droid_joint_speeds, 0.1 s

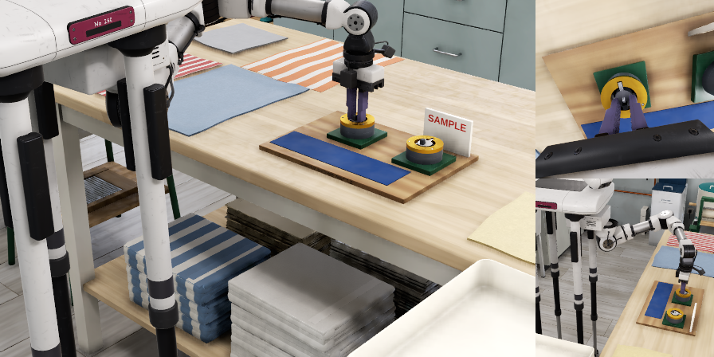R joints -26 109 92 99 72 86 -68, 702 -217 70, 0 0 -100, -8 -100 -1, 17. Torso joints 626. Base. Camera -890 -1227 834, 70 56 -44, 62 -79 -1

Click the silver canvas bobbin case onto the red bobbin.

[-0.01, 0.05, -0.05, -0.02, -0.05, 0.05, 0.01, 0.80, 0.004, 0.000, 0.000, 0.00]
